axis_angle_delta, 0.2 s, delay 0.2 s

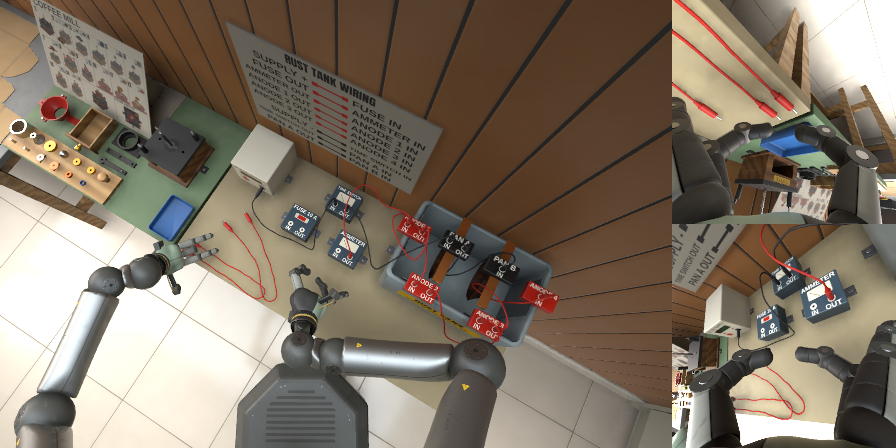R 538 -83 930, 78 -8 -62, -50 -67 -55, 23, tips 0 -21 129, 23 101 131, 0 19 131, -23 100 132. L 623 316 811, 41 2 -91, -24 97 -9, 22, tips 0 21 129, 23 -103 129, 0 -19 131, -23 -101 131. Base. Camera 386 -149 1969, 27 1 -96, 0 -100 -1

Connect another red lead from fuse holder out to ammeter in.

right position: 0.0 -0.1 0.0; gripper: 2.3; thumb: 0.0 0.0 0.0; index: 0.0 0.3 -0.2; middle: 0.0 0.0 0.0; ring: 0.0 0.4 -0.4
left position: 0.3 -0.3 -0.8; gripper: 2.2; thumb: 0.0 0.0 0.0; index: 0.0 0.0 0.1; middle: 0.0 0.0 0.0; ring: 0.0 -0.2 -0.2
base: 0.0 0.0 0.0
